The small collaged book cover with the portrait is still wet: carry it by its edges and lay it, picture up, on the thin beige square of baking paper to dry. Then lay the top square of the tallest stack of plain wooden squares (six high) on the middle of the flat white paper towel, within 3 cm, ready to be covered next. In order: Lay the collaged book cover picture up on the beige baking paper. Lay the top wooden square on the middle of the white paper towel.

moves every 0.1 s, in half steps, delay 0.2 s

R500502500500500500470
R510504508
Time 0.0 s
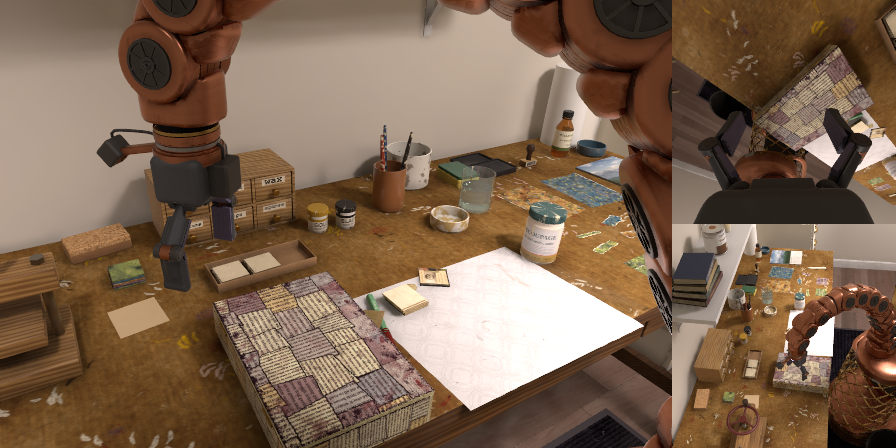C529 R464578372500600500526500597096e517497354

R525508523501498503500
R547514540501496503500
R565520553499496502500
R575520566500496504500
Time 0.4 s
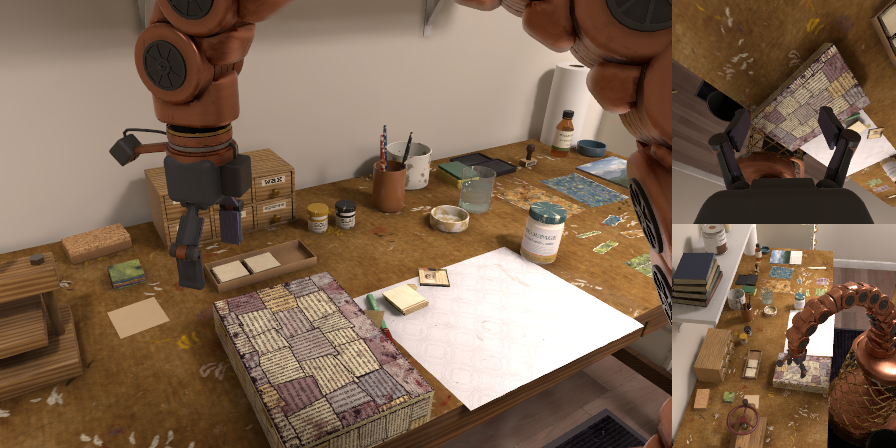C529 R469580376499600501524500597076e522496357

R582522571500494504500
R584524571500494504500
R585522574500494504500
R586524572501494503500
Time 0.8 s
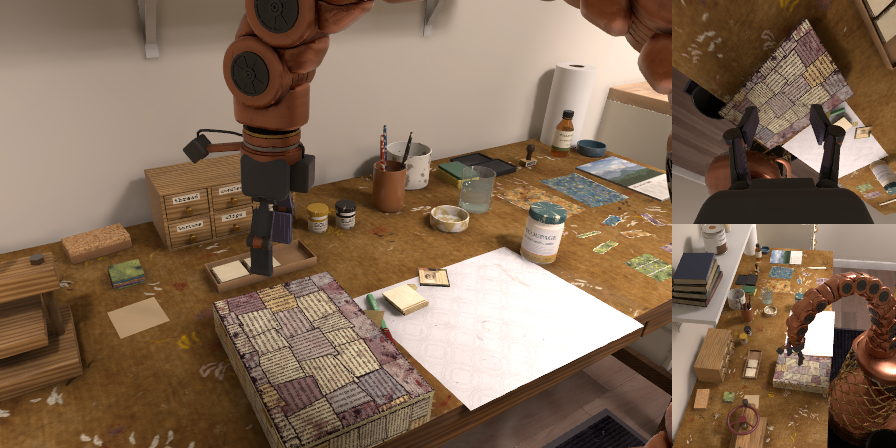C529 R486584391495600500521501598066e538496368

R585524574500494504500
R584524571502494505500
R586522572502494505500
R586522572501494503500
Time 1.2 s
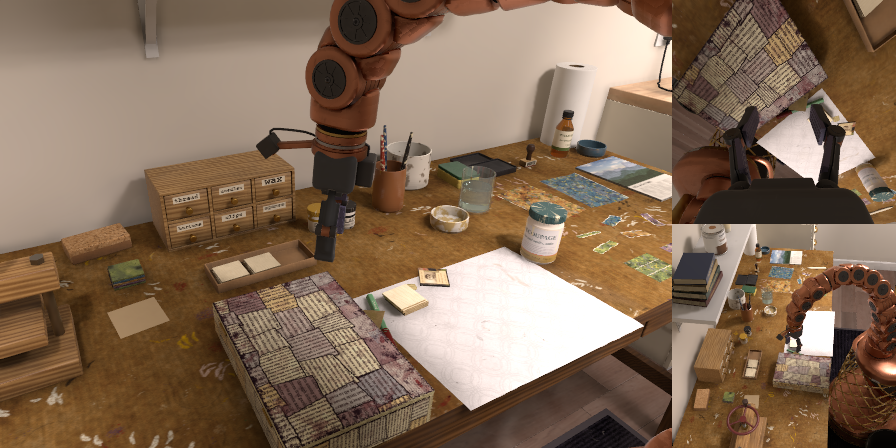C529 R504589406491600501516501599066e555499379

R585524574501494503500
R584526571502494505500
R584530571502494505500
R582536571503494503500
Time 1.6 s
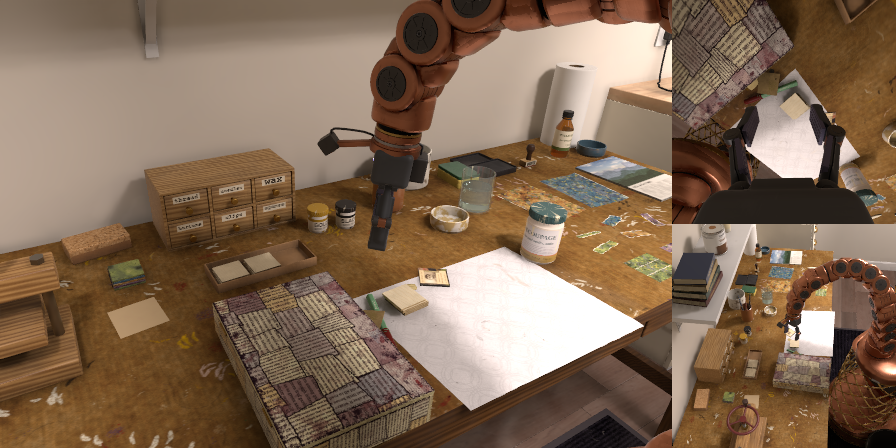C529 R522594421487599500511501599066e571504389

R576546568501496503500
R570558562501496503500
R563574554501496503500
R546580537504496501500
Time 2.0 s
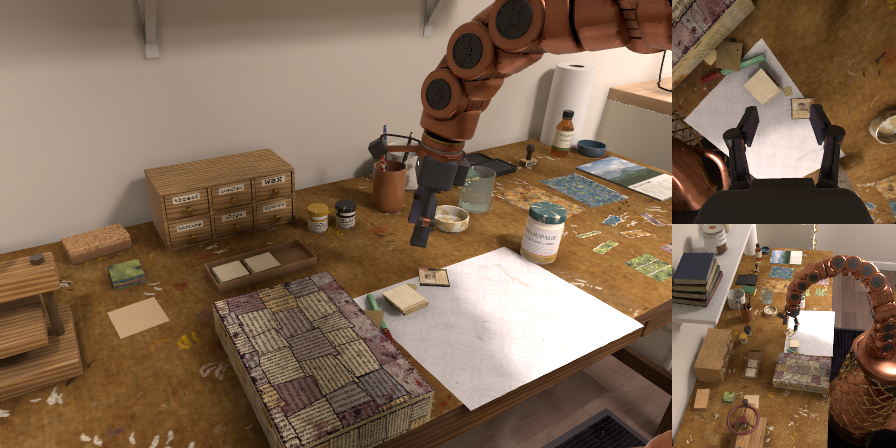C529 R538603436484599500507501600066e584513397

R527580524504498501500
R512566509502498501500
R501552503
R498532499
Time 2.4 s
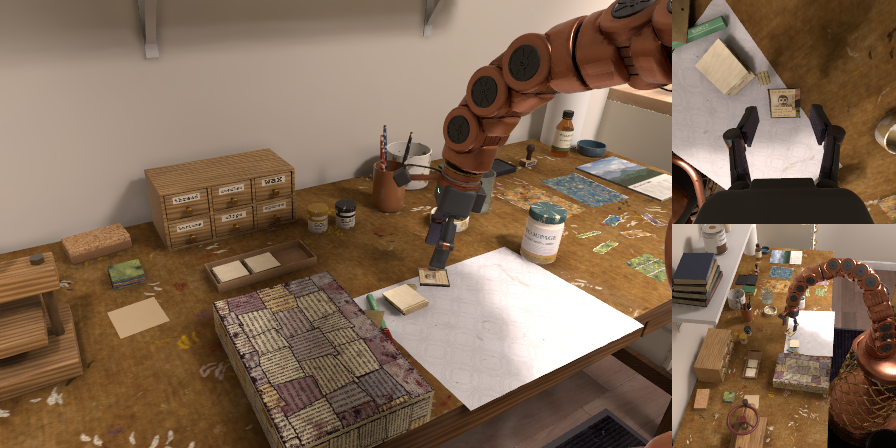C529 R545620442482598500505501600066e588524403

hold
hold
hold
R500504500
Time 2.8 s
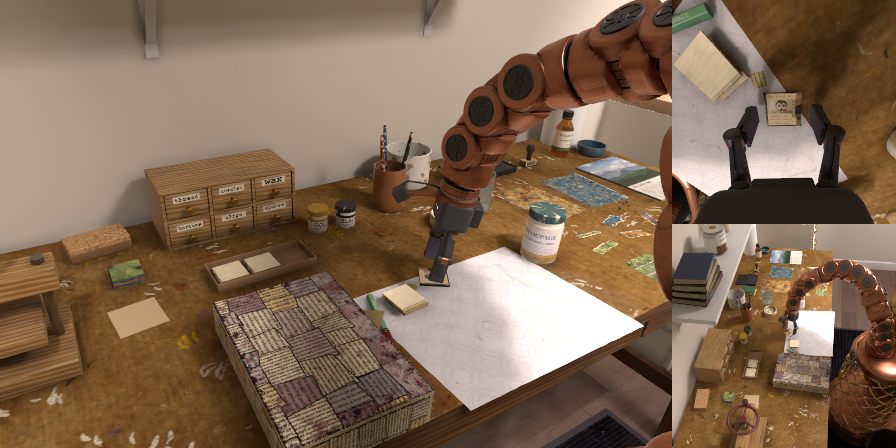C529 R545623442483598501505500600066e587526405

R500508500
R500510500
R502510501
R502512501
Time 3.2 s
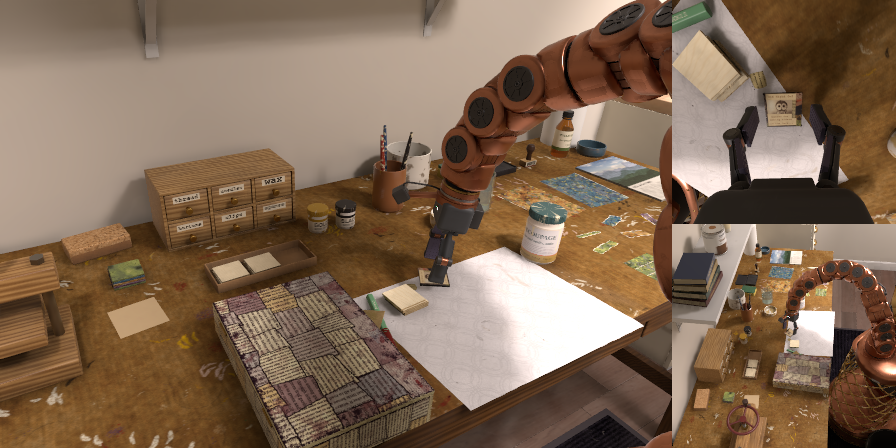C529 R545624441483598501505500600066e587527405

R500512500
R500512500
R500510500
R500510500
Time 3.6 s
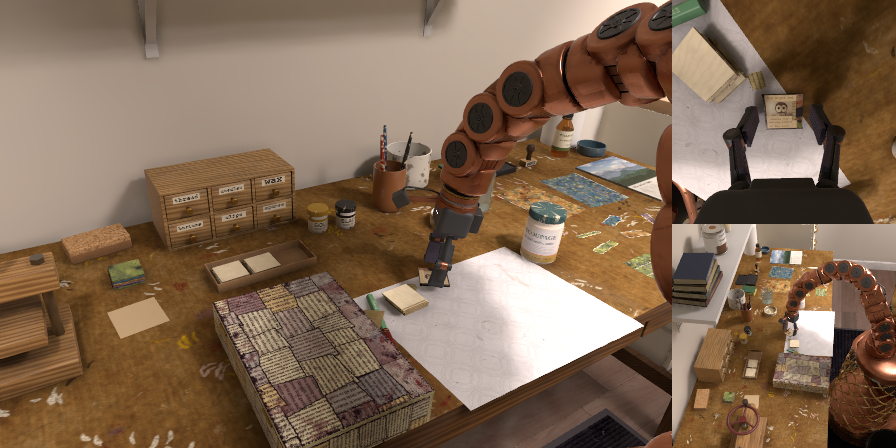C529 R545626442483598501505500600066e587528405

R500512500
R500512500
R501512498
R500502500
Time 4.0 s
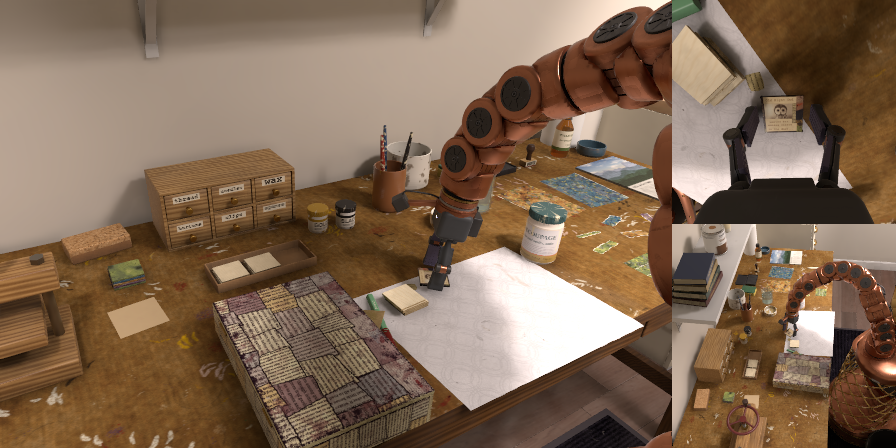C529 R545627442482598501505500600066e587529406

hold
hold
hold
hold
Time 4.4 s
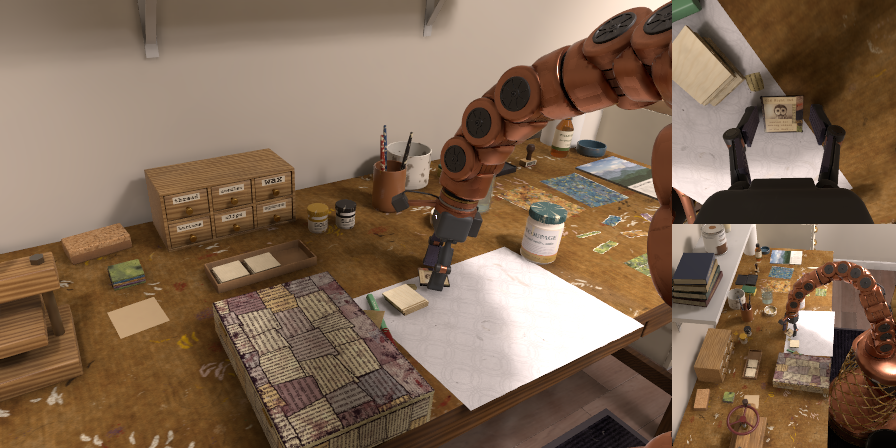C529 R545627442483598501505500600066e587529406

hold
R501500498
R501498498
R500498500
R500500500500500500478
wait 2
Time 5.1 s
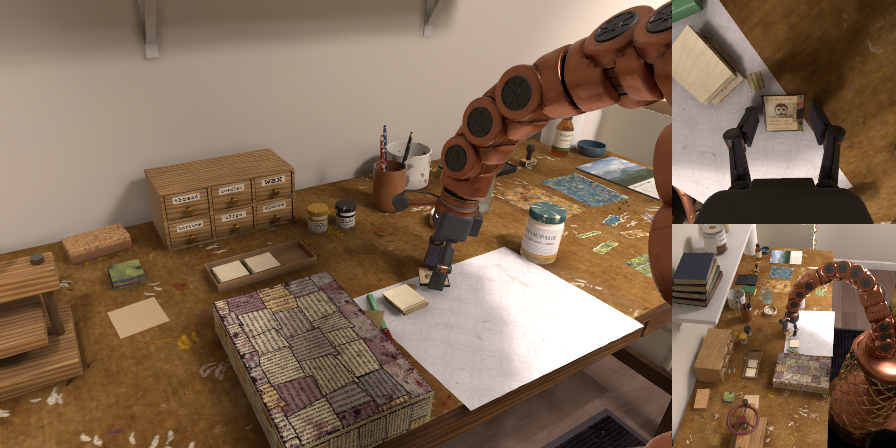C529 R545627442483598501505500600066e587528406

hold
hold
hold
hold
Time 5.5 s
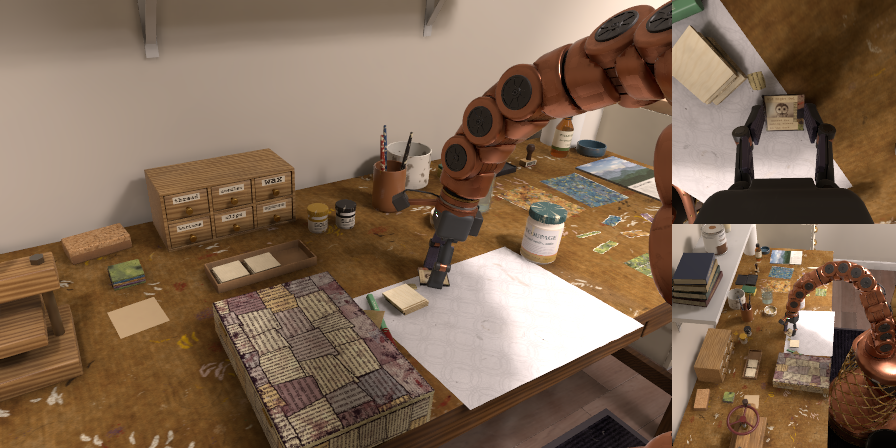C529 R545627441483598501505500600051e587528406

R500502500500500500490
hold
hold
hold
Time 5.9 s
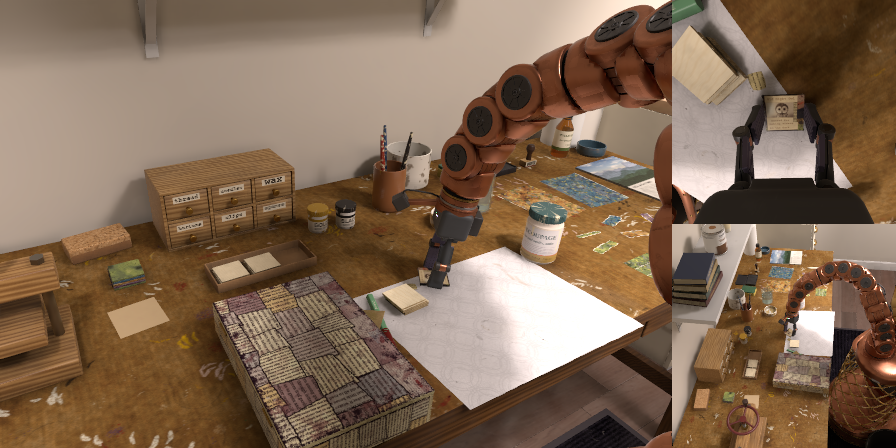C529 R545627441483598501505500600051e587528406

hold
hold
hold
R499504502
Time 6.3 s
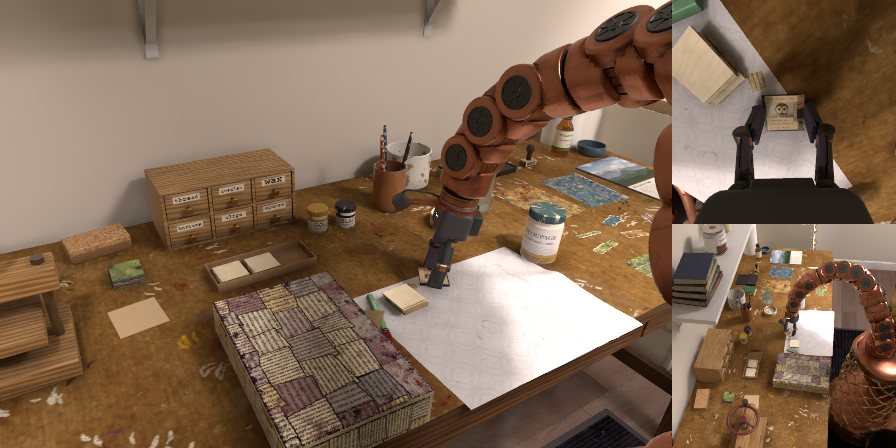C529 R545627441483598501505500600051e587528406

hold
R500504500
hold
hold
R500484500
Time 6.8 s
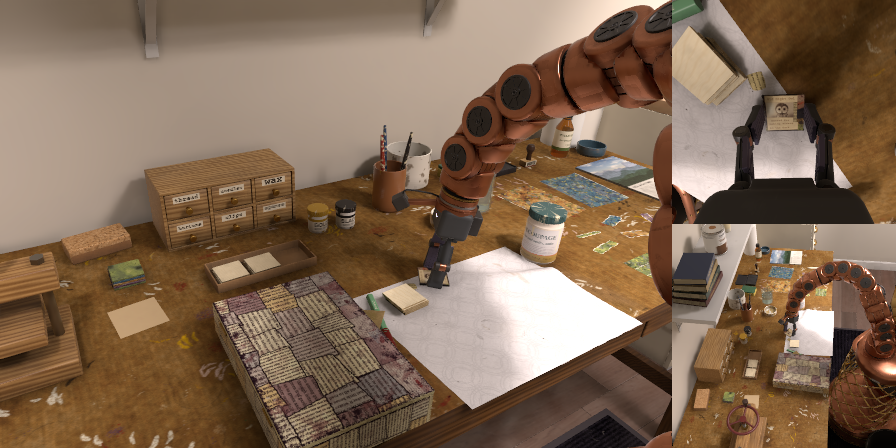C529 R545627442483598501505500600051e587528406

R498462499
R486438497
R470426495500502500500
R445430487500508500500
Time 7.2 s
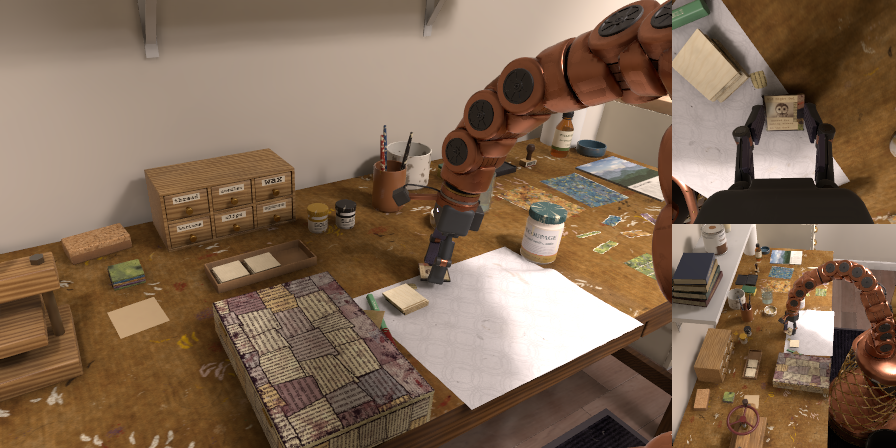C529 R545621441483598501505500600051e587524403

R422444480498512499500
R404464476498516499500
R397482473499518502500
R394494474499520502500
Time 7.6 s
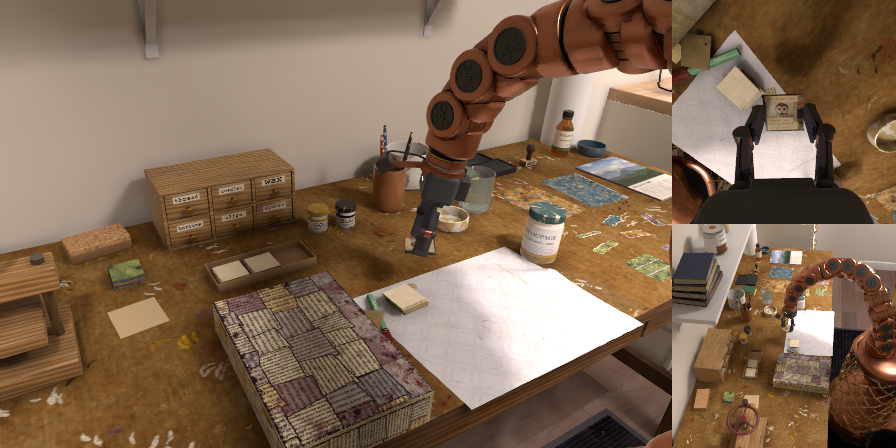C529 R530606438483599502514500599051e576515399

R394500476499524502500
R394504476502526501500
R394502476502526501500
R394502474501526503500
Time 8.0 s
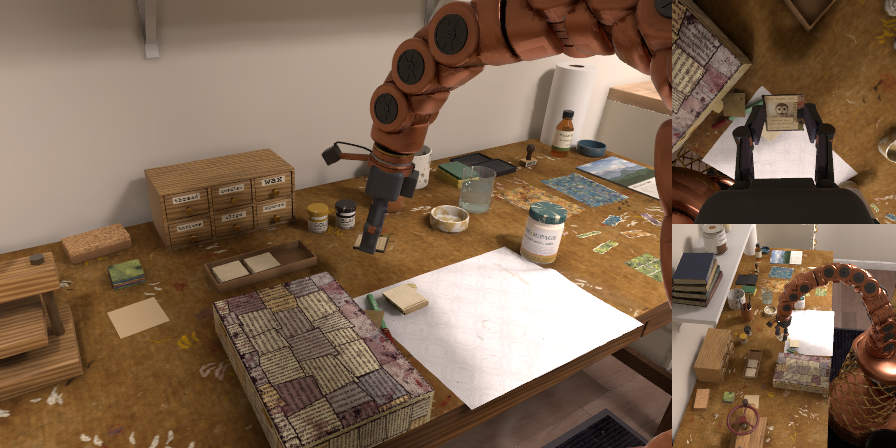C529 R510605433484599504528500596051e556513396

R396504475501526503500
R396504475501526503500
R394502476501528503500
R394502474502528501500
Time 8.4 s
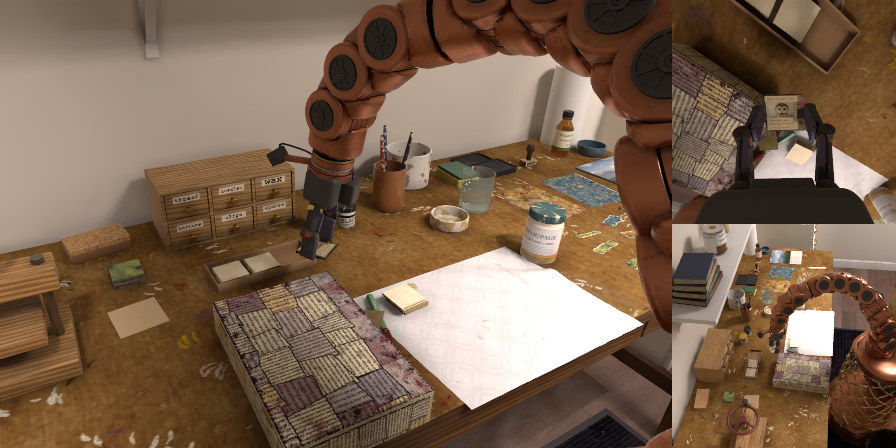C529 R486605427485599508547500588051e535513391

R394506474500528500500
R395502476501526503500
R396506475501524503500
R394502476501524503500
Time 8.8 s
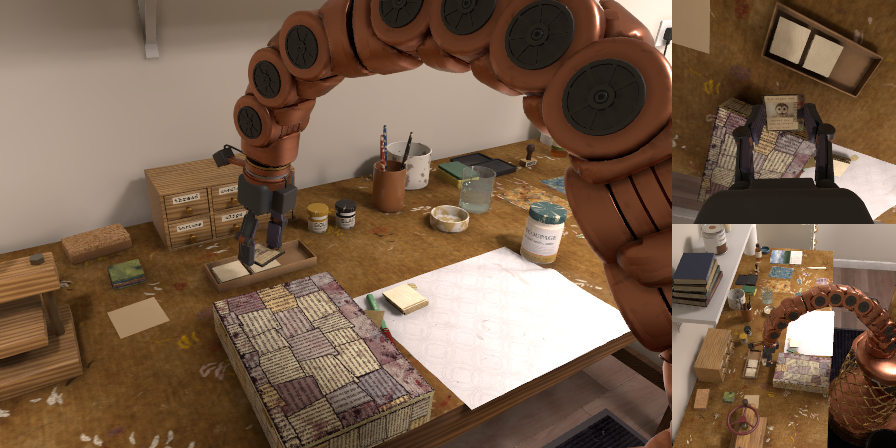C529 R466605423487599510562500578051e515518384

R395506476502524501500
R397510477502520501500
R402520477502518501500
R409536480501514503500e424574481
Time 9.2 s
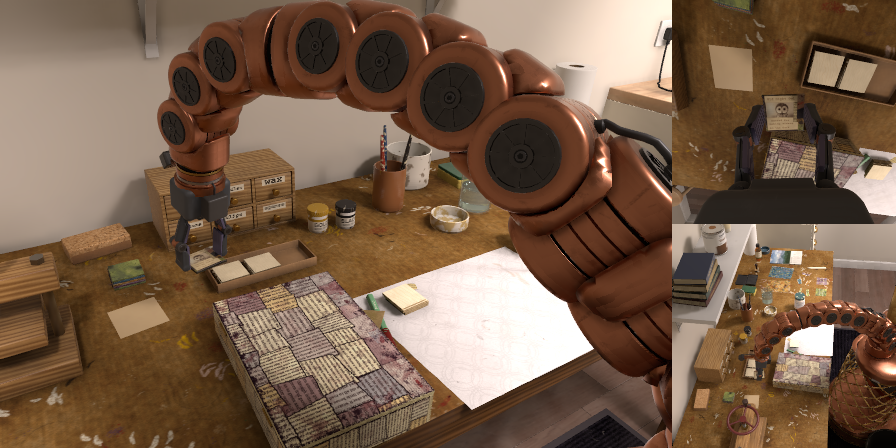C529 R444605417489599512575500567051e495528376

R417552483503512503500e438576493
R442564488e459564501
R468570494
R487556499
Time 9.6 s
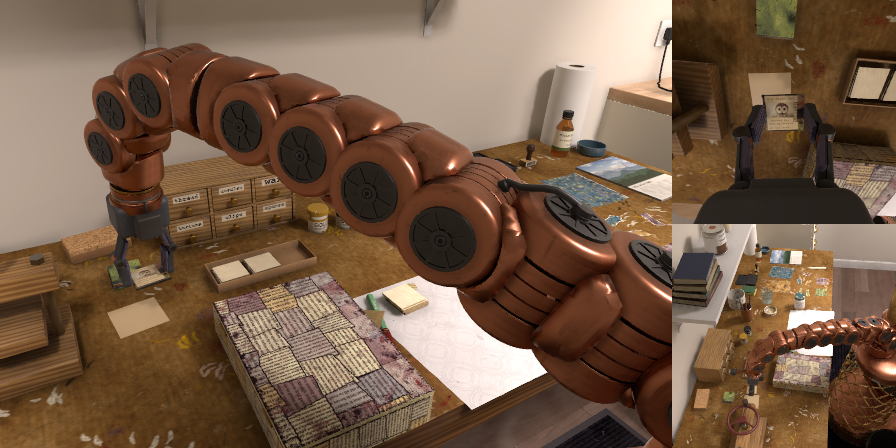C529 R425615412491599514581499559051e481544374

R497544501
R503522503
R501508503
hold
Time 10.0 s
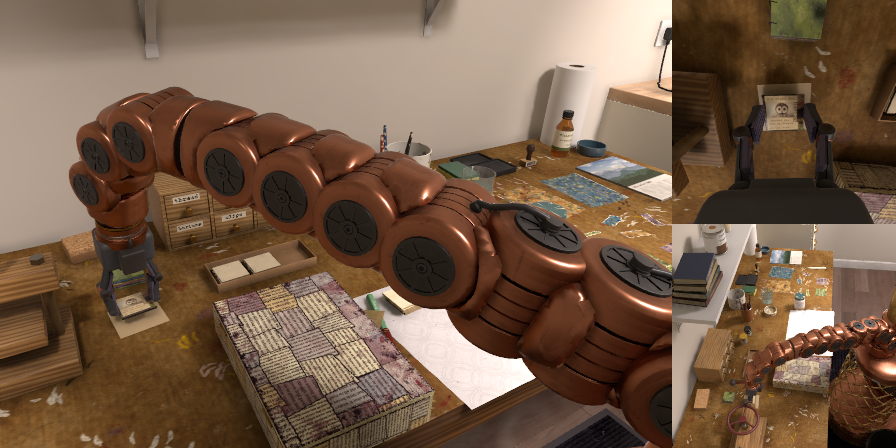C529 R423623412490598514581500559051e480549374

hold
R502504501
R502508501
R500512500
R500514500
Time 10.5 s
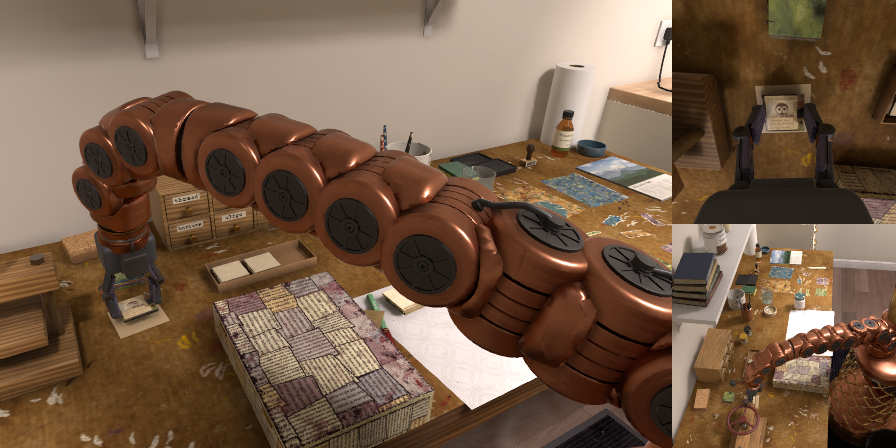C529 R423623412489598514581500559051e480549374

R501512498
R503510499
R502510501
R502512501
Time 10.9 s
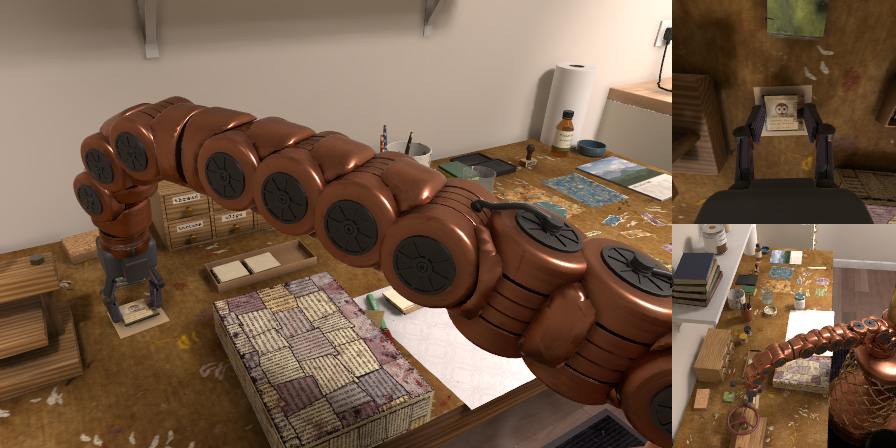C529 R423626412489598514581500559051e480550374

R500512500
R500502500
hold
hold
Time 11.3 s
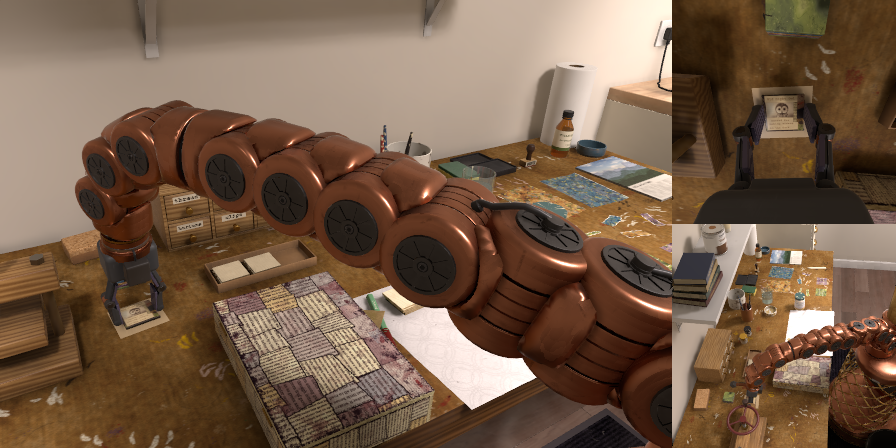C529 R423627412490598514581500559051e479551374

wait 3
R500502500500500500515
hold
R501502498
hold
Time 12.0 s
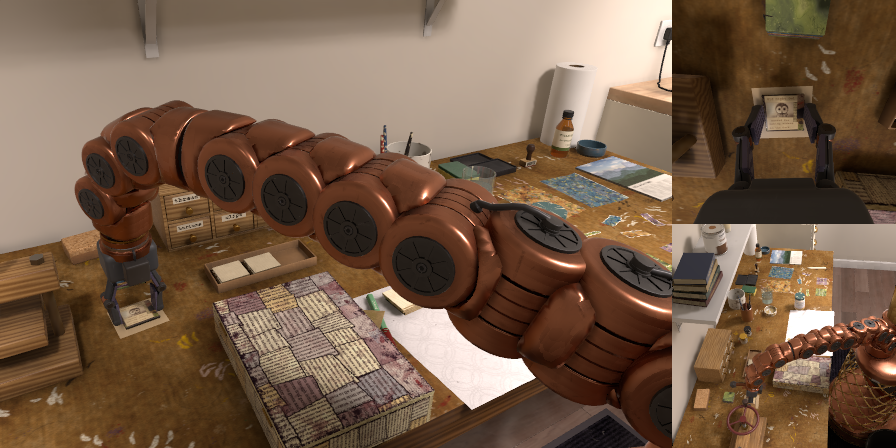C529 R423627412489598514581500559057e479551374

hold
hold
R500484500
R504460501
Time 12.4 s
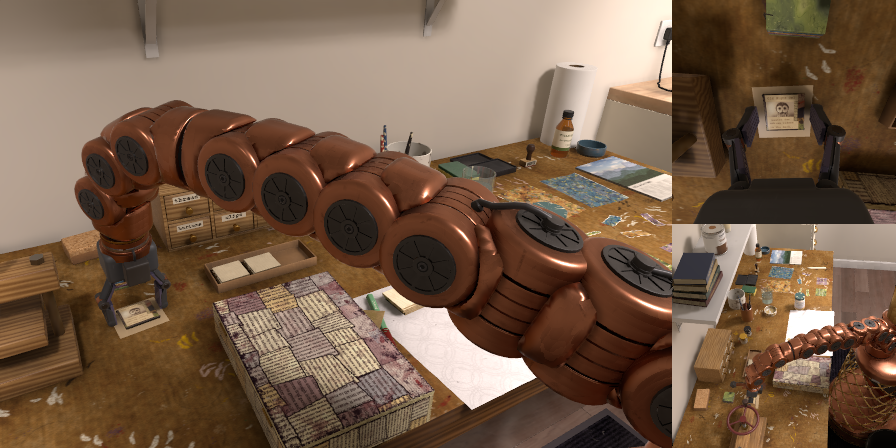C529 R423627412489598514581500559066e479551374

R514436501
R526426504
R549430506498502499500
R568442507
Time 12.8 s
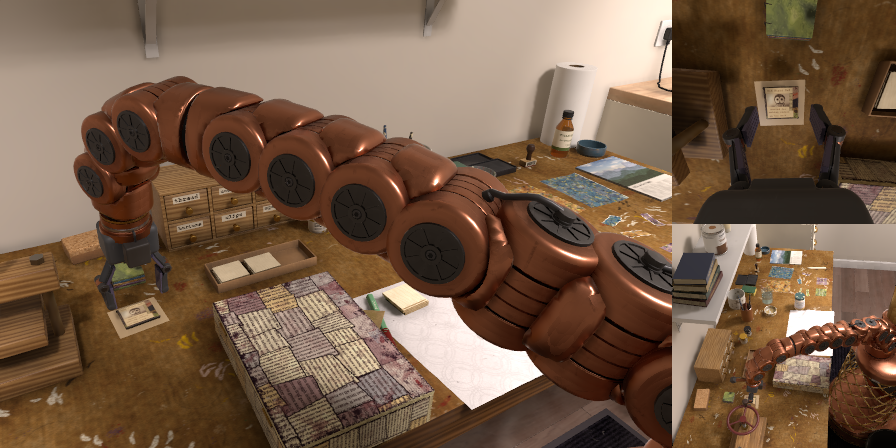C529 R426615412489598515581500559066e483542374

R585460507
R598476508497500497500
R605488511495502496500
R608496510494502493500
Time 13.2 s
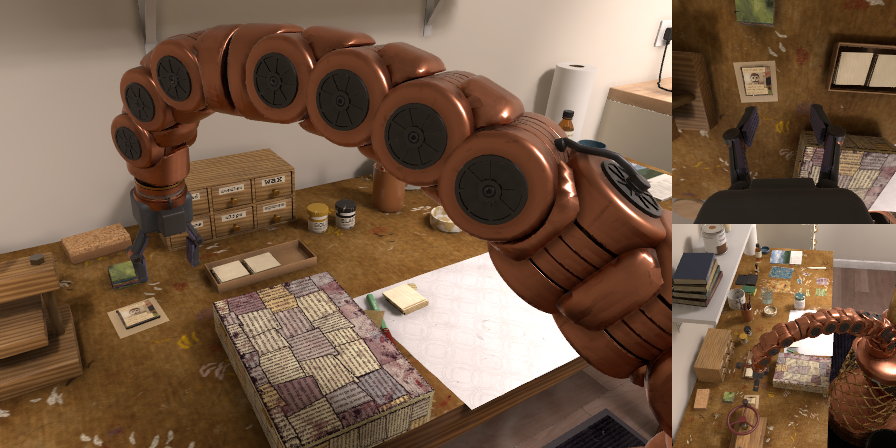C529 R446606414490599514581501558066e497524375

R608498510494502493500
R610500511493502495500
R610502511493502495500
R610500511493502495500
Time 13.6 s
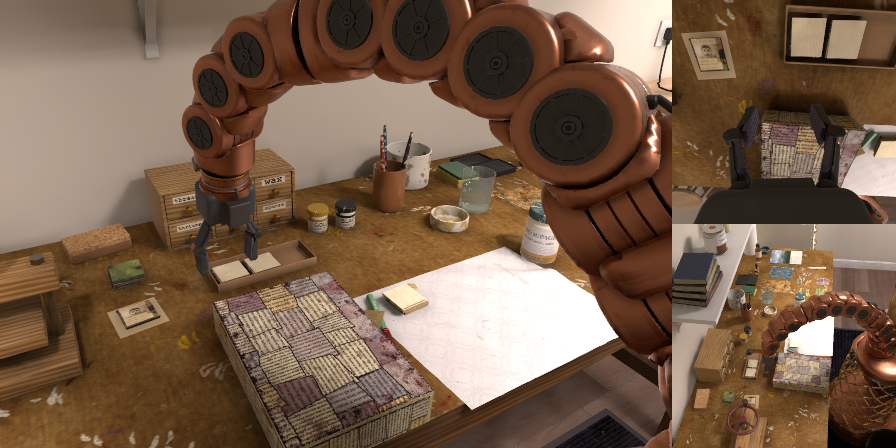C529 R469605416492599510582501557066e514515379

R608502510494502493500
R610502511492502493500
R607502512491502495500
R609500512493502495500e587484523
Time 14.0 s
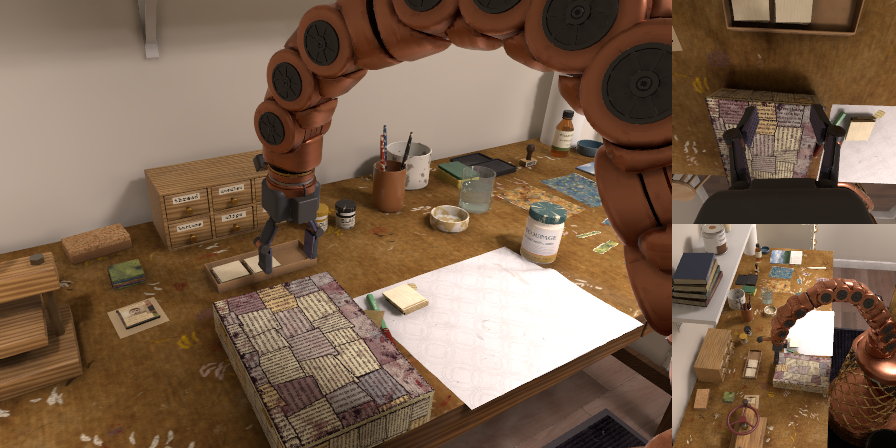C529 R489605418495600507583500556066e531509383

R607502512495502496500
R608510510494502493500
R605518511
R599528511495502496500
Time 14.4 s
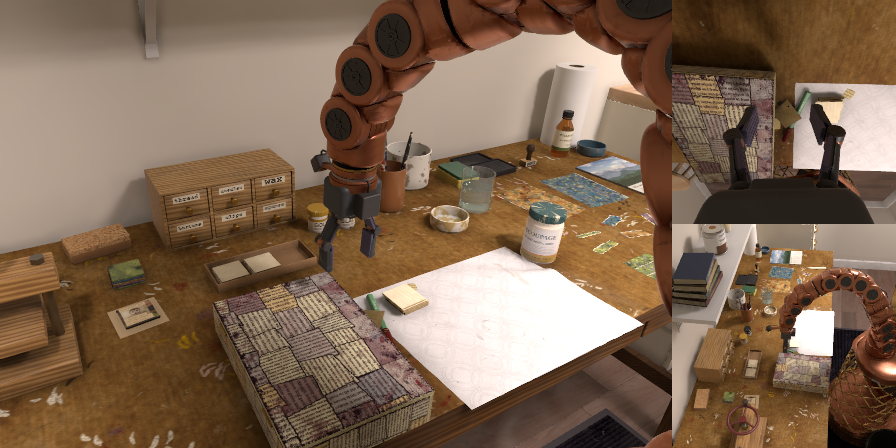C529 R511606420497600503583501555066e549507387

R580544505495502496500
R554552506497502497500
R528552505
R511542500
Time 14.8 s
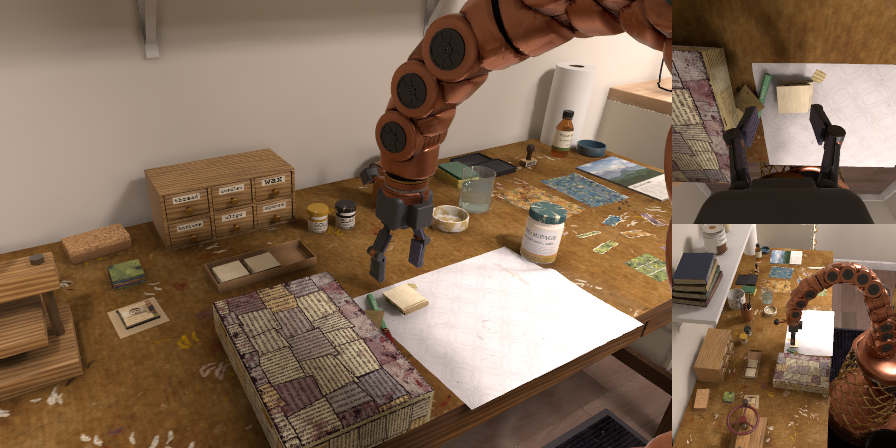C529 R528614422499600501584500554066e560510392

R503526499
hold
R499502502500500500500
hold
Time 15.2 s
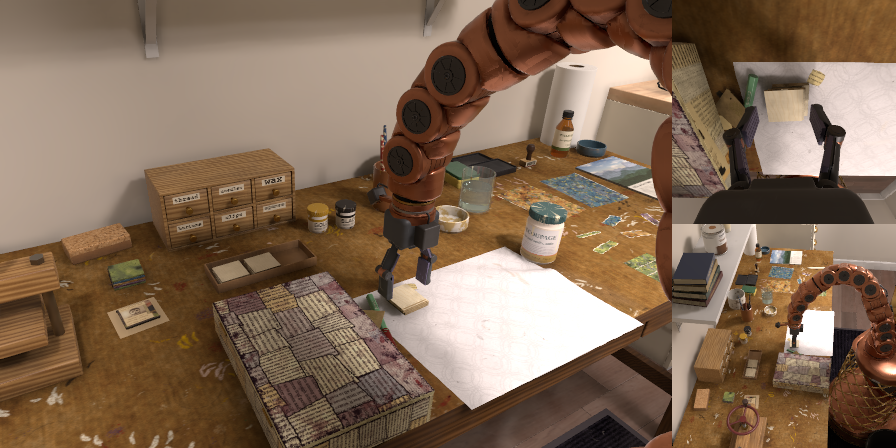C529 R530620422500600500584500554066e559513394

hold
R500508500
R503516499500498500500
R503518499500496500500
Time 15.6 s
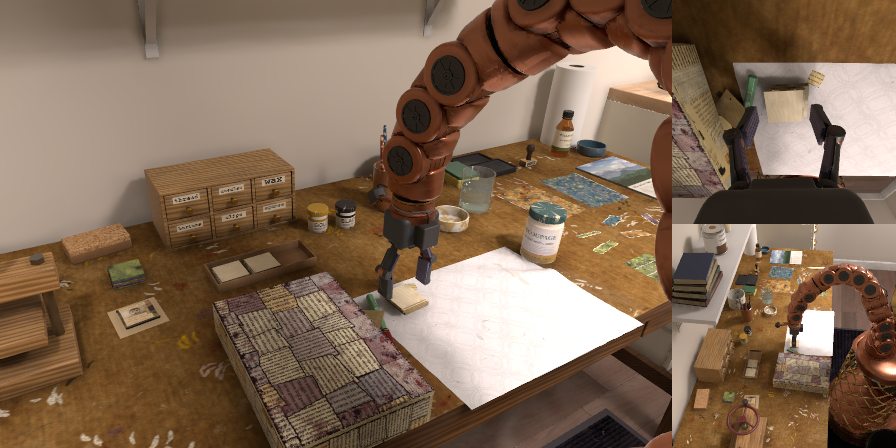C529 R530621422500600500584500554066e559513394

R500516500
R500512500500498500500
R500508500
R500506500
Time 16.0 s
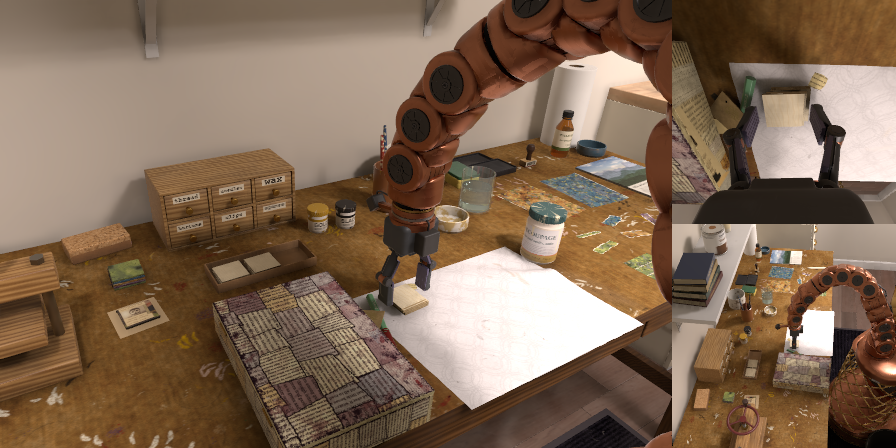C529 R530623421500600500583500556066e558515395

R500504500500500500478
hold
hold
hold
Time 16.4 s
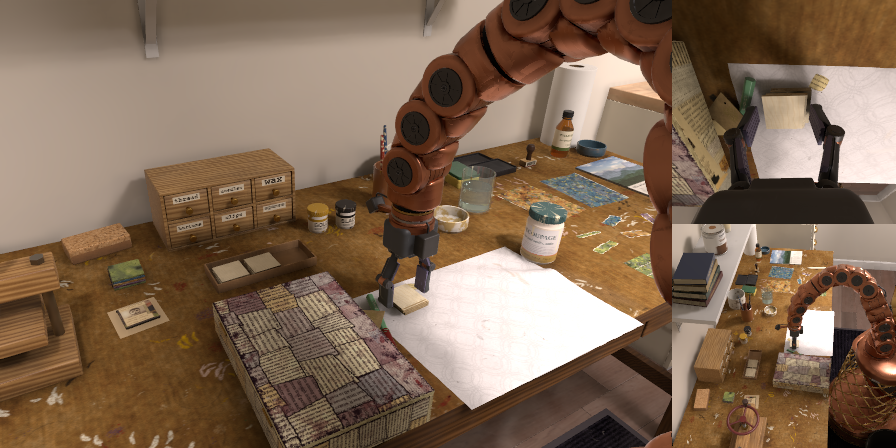C529 R530624421500600500583500556059e558515395

hold
hold
R500502500500500500492
R500496500
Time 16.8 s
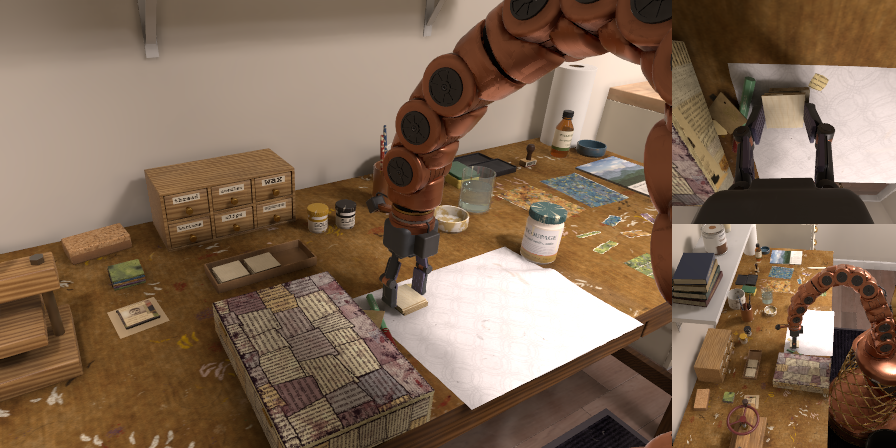C529 R530623421500600500583500556050e558515395

R500486500
R500474500
R500468500
R500478500
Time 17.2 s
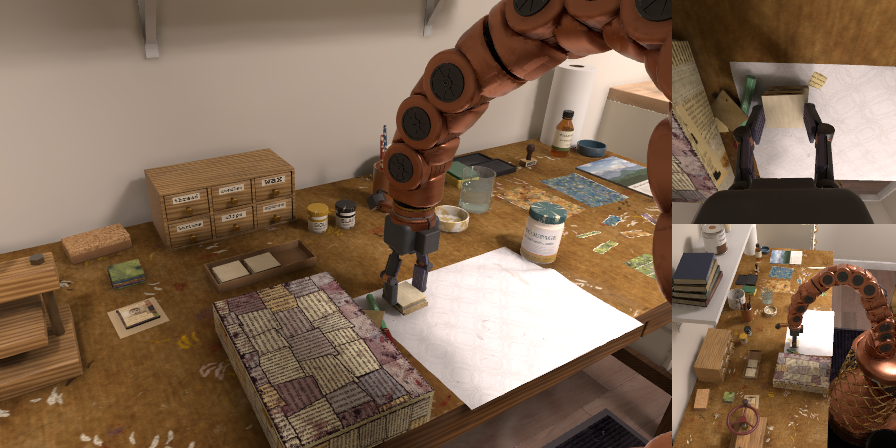C529 R530620421500600500583500556050e559513394

R500494500500500500504
hold
hold
hold
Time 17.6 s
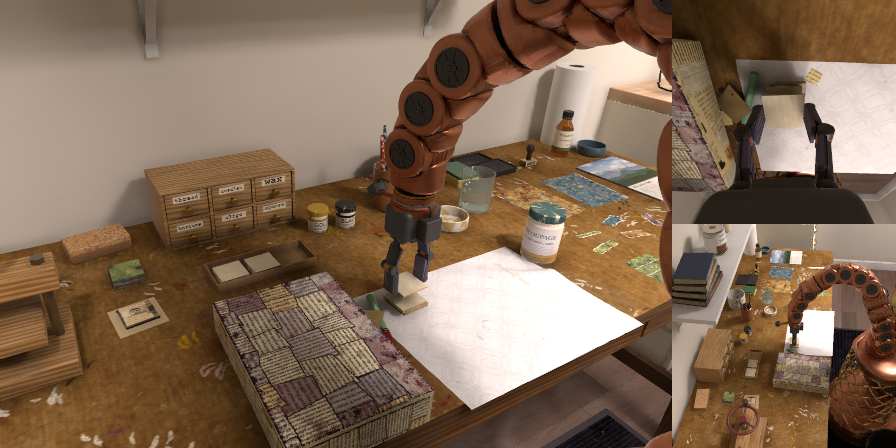C529 R530617421500600500583500556050e560511393

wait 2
R520502497
R545502496
R569500495
R581498495
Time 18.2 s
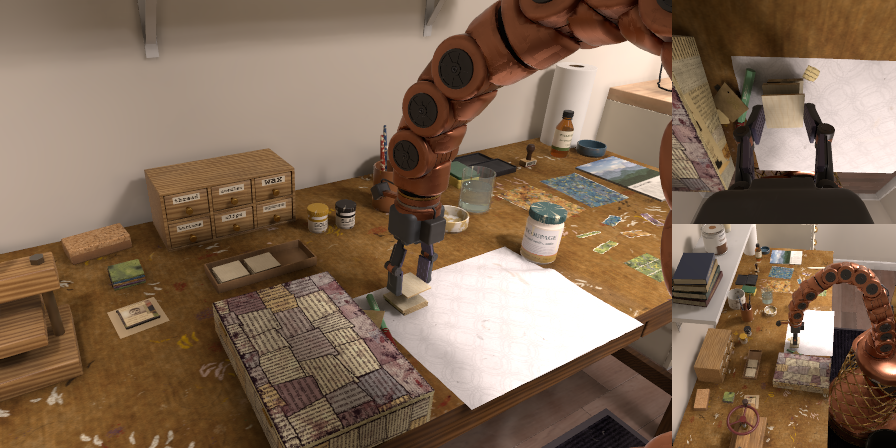C529 R534617421500600500583500556050e564511392

R589498492
R586500493
R579506494
R569516493
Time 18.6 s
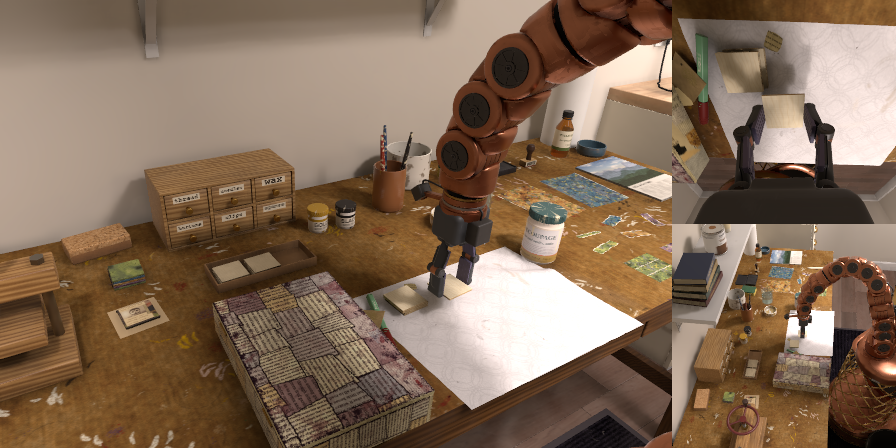C529 R552617420499600501583500556050e579509390

R556526494
R540534496
R523536501
R511532500
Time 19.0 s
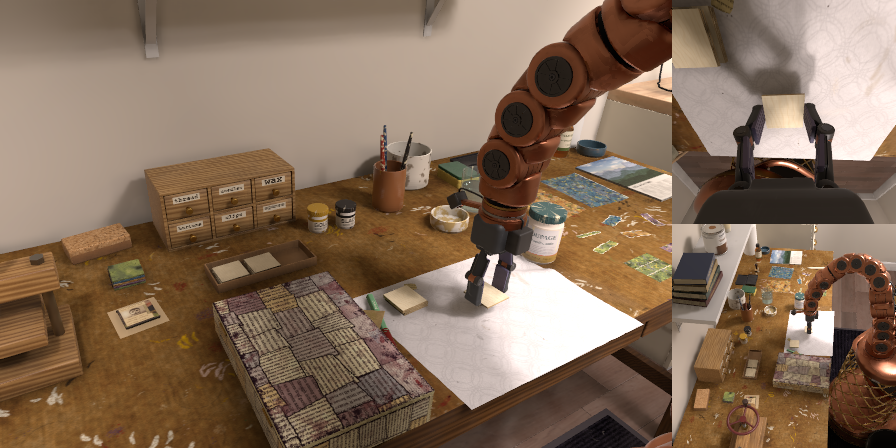C529 R564621419499600500583501556050e587511391

R503526499
R501518498
hold
R500504500
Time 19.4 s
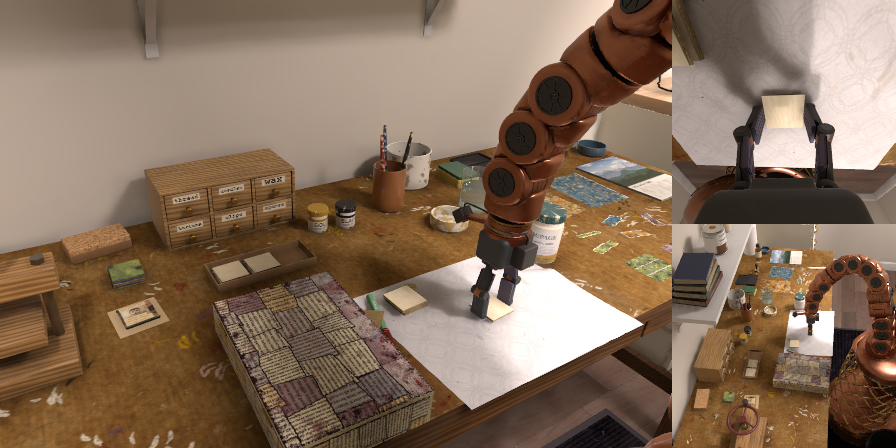C529 R565627419500600500583500556050e586514393

hold
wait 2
R500502500500500500516
hold
hold
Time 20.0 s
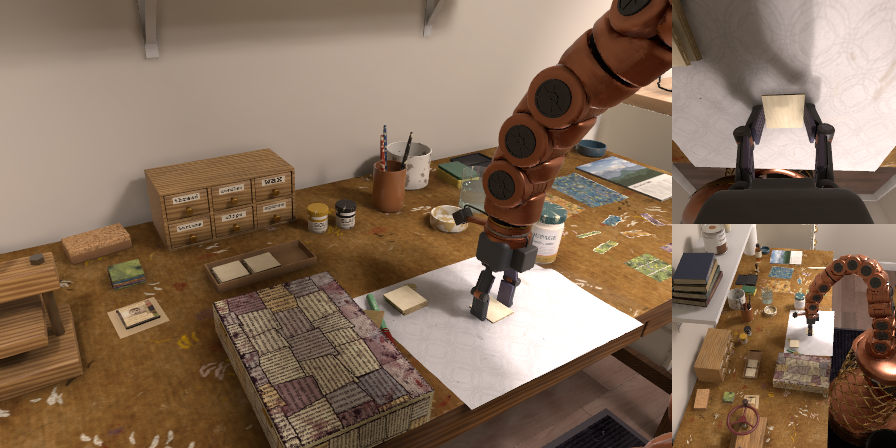C529 R566627419500600500583500556051e586514393

hold
hold
hold
R500500500500500500530
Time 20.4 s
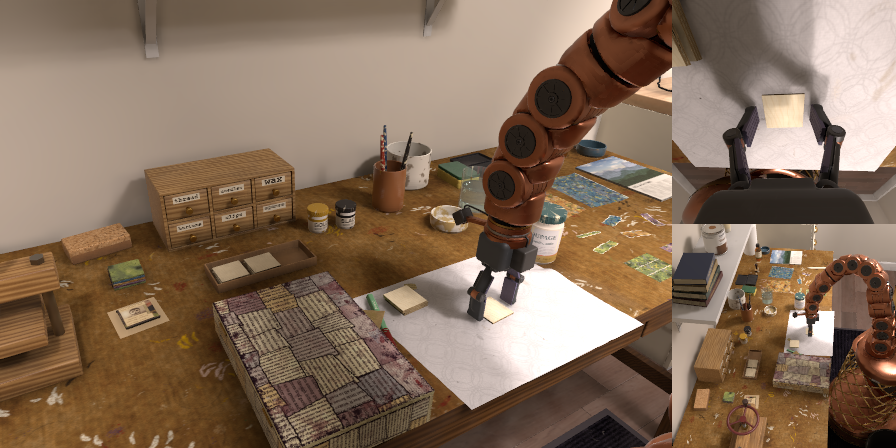C529 R566627419500600500583500556066e586514393

R500484500
R498464499
R498444499e524466471
R501430498
R500422500
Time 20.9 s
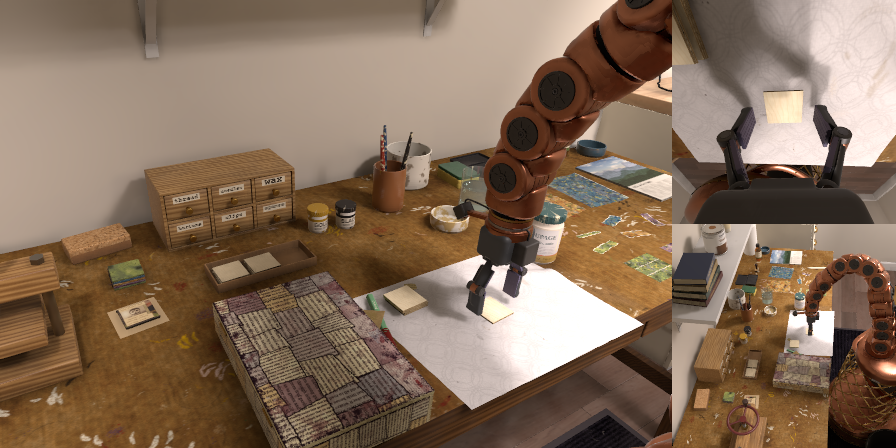C529 R565621419500600501583500556082e589510389

R501420503
R499426502
R500436500
R500452500
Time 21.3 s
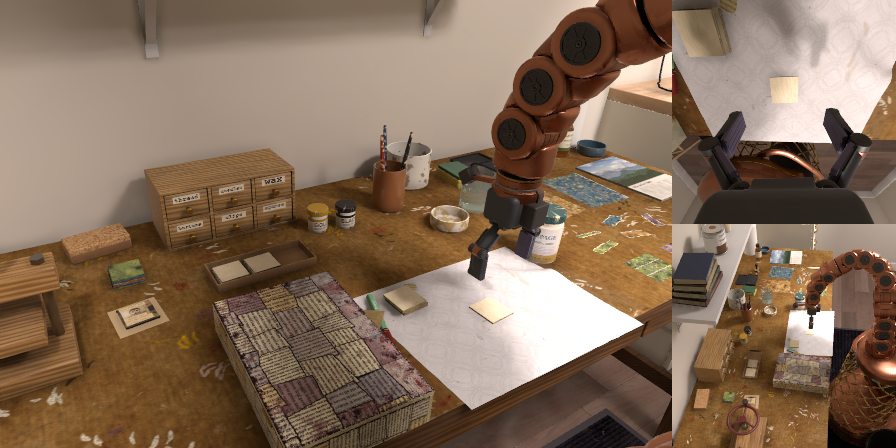C529 R566604419499600501583500556096e594502382

R499468502
R500486500
hold
hold
